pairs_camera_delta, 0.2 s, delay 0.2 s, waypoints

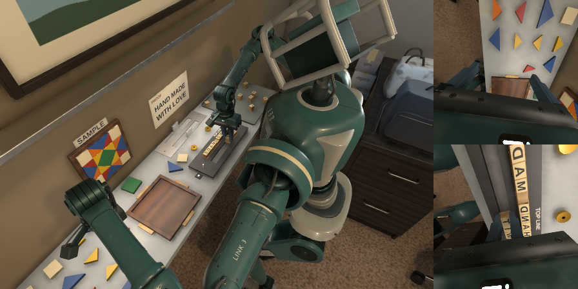R 47 -29 1065, 11 72 68, -86 -28 43, 17. L -251 243 649, 0 68 73, -77 -46 43, 110. Base. Camera 802, -1 -68 -73

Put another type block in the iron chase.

R: position x=+4 y=+4 z=+7 rotation rx=+3.3 ry=-4.3 rz=+4.1 grip=-8 | L: position x=+0 y=+0 z=+1 rotation rx=+0.0 ry=+0.3 rz=+0.2 | base forward=-1 left=+0 turn_left=+0.0
